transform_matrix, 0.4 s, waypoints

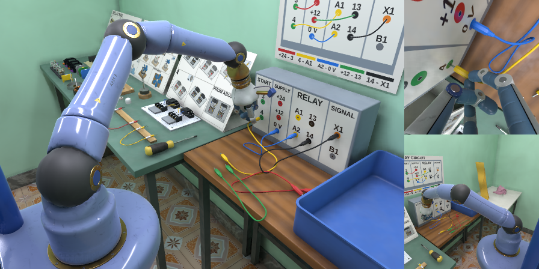R 682 122 82, 33 -4 -94, -94 9 -33, 13, tips 0 29 102, 7 -1 142, -7 0 142. Base. Camera -34 -523 582, 53 68 -50, 78 -62 -2
matrix: -0.101 -0.940 0.326 0.682 -0.995 0.094 -0.038 0.122 0.005 -0.328 -0.945 0.082; gripper: 0.013; thumb: 0.000 0.029 0.102; index: 0.007 -0.001 0.142; middle: -0.007 0.000 0.142
base: 0.000 0.000 0.000

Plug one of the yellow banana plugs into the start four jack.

matrix: -0.101 -0.940 0.327 0.685 -0.995 0.094 -0.038 0.122 0.005 -0.329 -0.944 0.083; gripper: 0.014; index: -0.009 -0.003 0.132; middle: 0.007 -0.001 0.134
